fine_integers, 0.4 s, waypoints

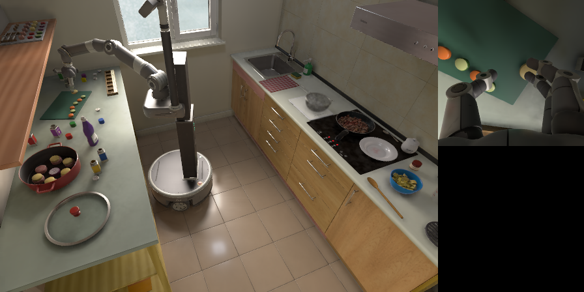R 801 -235 84, 19 10 -98, 44 -90 -1, 57, tips 0 -41 176, 30 39 178, 0 39 178, -30 124 157. Base. Camera -294 1589 1122, -3 -73 -68, -100 4 0
80136,-23528,8359,-29874,-6994,-3269,5680,0,-4100,17579,3034,3870,17793,0,3910,17822,-3034,12410,15712,0,0,0

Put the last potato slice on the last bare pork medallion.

81614,-28232,6581,-29965,-6978,-3293,5714,0,-4139,17583,3034,3802,17791,0,3938,17824,-3034,12385,15748,26,0,13
